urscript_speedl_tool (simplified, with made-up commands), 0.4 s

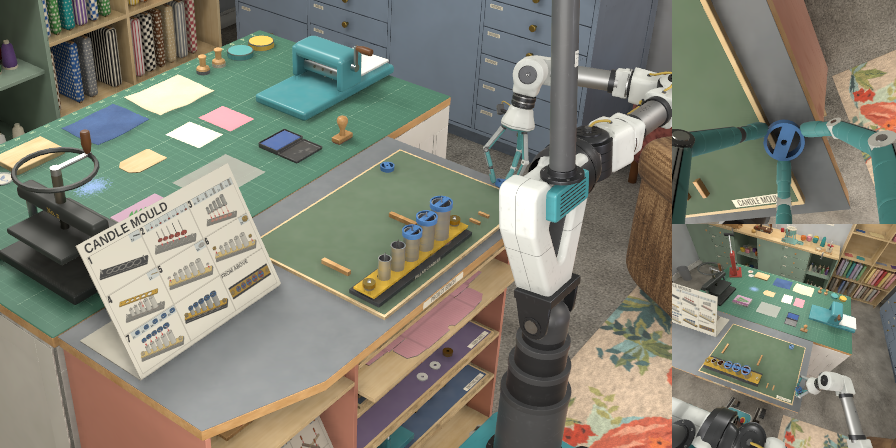R 445 1391 2315, -17 96 -21, 99 16 -7, 37, tips 0 -25 199, 22 13 199, -22 12 199. Base. Camera 2275, 0 55 83, 100 -1 0

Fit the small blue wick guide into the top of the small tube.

speedl(in_tool([-0.099, -0.065, -0.129, -0.04, 0.07, 0.24]), a=5)
rq_move(222)
set_thumb([0.000, 0.000, 0.000])
set_index([0.000, 0.000, 0.000])
set_middle([0.000, 0.000, 0.000])
set_base([0.000, 0.000, 0.000])
